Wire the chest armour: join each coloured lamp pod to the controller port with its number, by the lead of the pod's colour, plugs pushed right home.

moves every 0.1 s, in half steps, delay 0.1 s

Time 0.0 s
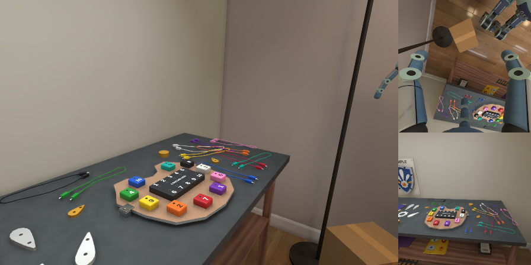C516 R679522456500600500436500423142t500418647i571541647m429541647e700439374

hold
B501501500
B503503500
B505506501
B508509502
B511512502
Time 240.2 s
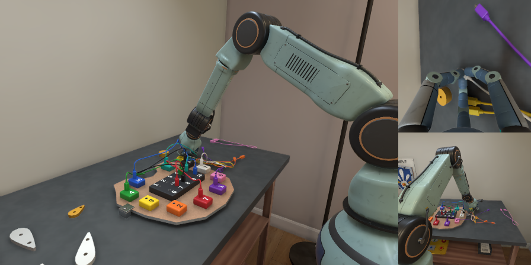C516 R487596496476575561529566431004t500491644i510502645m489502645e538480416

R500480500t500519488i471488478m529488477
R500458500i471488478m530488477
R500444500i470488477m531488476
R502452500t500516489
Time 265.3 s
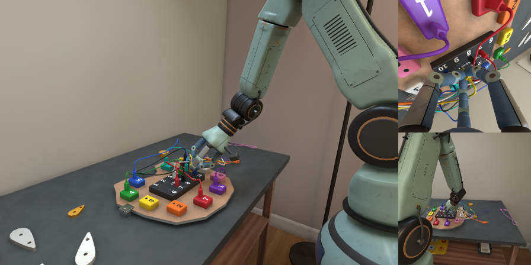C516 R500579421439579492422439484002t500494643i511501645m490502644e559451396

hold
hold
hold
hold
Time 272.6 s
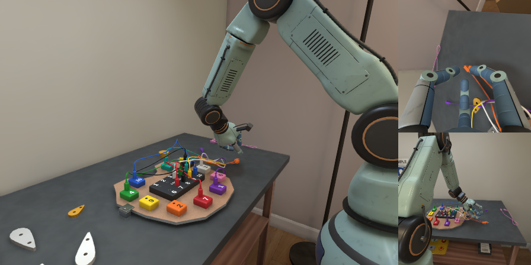C516 R539580467550566557456576452022t500481647i517510647m483510647e544462401

R500544498
R499528496502498498500
R500512498
R500504498500500500500
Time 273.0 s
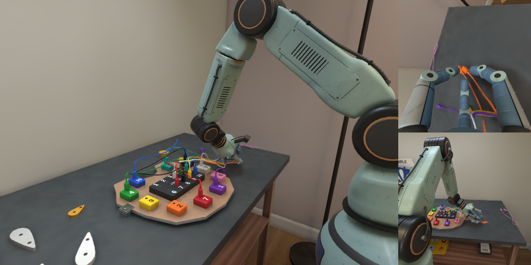C516 R539588467552561560461580453022t500481647i517510647m483510647e537471405

hold
hold
hold
R500514502502500498500
R501526504504500497500
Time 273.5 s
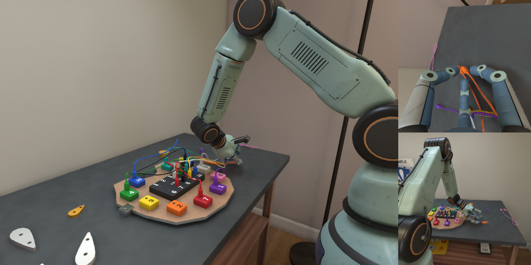C516 R540589467552560560462580454022t500481647i517510647m483510647e535473405

R503528504504500497500
R506522499504500497500
R515512490502502498500
R526504480500504500500
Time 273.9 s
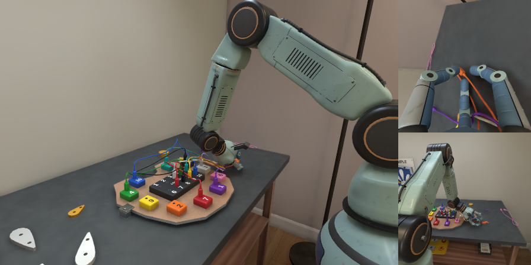C516 R541593467554558562463582456022t500481647i517510647m483510647e533477407

R531500476496506503500
R529500474495508505500
R518498483493510507500
R508494497489510510500
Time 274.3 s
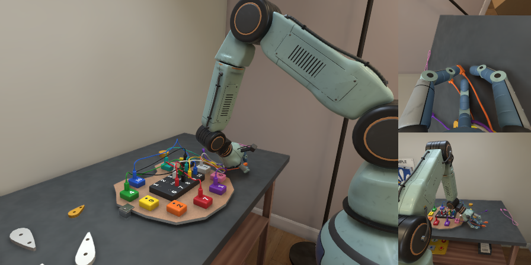C516 R546594462555561557459580456022t500481647i517510647m483510647e535475406

R501486510485508512500
R496478519486506514500
R498482516489502512500
R501490508495500507500
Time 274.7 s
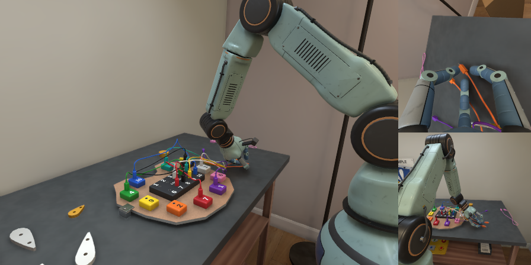C516 R546591464552571548449571451022t500481647i517510647m483510647e540469406

R500496502
hold
hold
hold
R510504517496506503500
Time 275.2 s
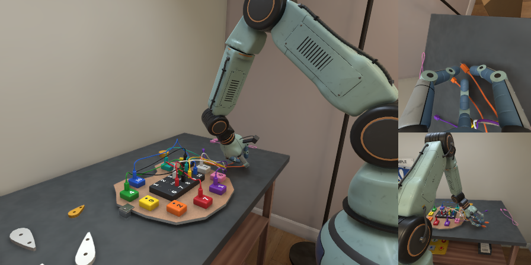C516 R547590465551572547448569450022t500481647i517510647m483510647e542467406

R520510530493510507500
R517518524
R510522511
R502516502
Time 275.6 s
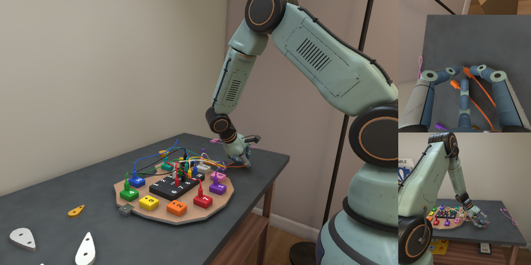C516 R549592469550575543444566450022t500481647i517510647m483510647e544468410

R500508500
R500504500
hold
Ri499501500
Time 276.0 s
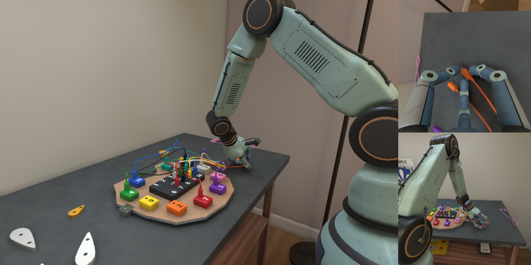C516 R550594469550575543444566450021t500481647i516508646m484508646e543470411

hold
Ri499502500
Rm500502501
R500502500500502500500t500505500i495499500m504499501
R500504500i496499500
R502506500t500505500i496498500m504498500
R502506500t500505500i496498500m505498500
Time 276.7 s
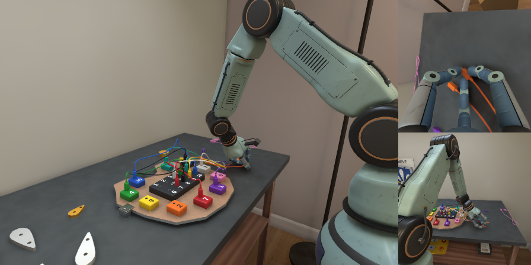C516 R550595469551575543443566451012t500486647i513506646m487506646e543470411

R502508500t500503499i497499499m504499499
R500508502t500511494i486494492m516494491
R502508502t500515490i479491486m522491485
Rt500516490i477490484m524490483
